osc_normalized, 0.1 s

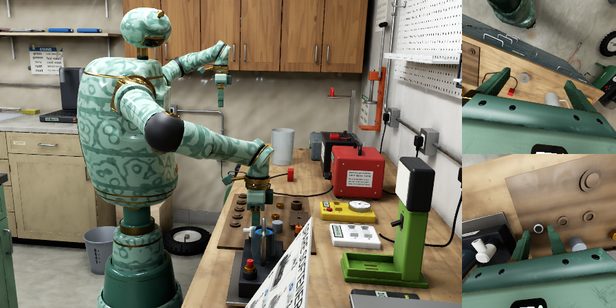R 396 -374 50, 0 0 -100, 14 99 0, 35. L 309 341 310, 0 0 -100, 0 100 0, 110. Base. Camera 276 -1489 542, 4 97 -24, 100 -4 1

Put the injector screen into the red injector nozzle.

[-0.004, 0.001, -0.021, 0.000, 0.000, 0.000, 0.37, 0.000, 0.000, 0.000, 0.000, 0.000, 0.000, -1.00, 0.000, 0.000, 0.000]
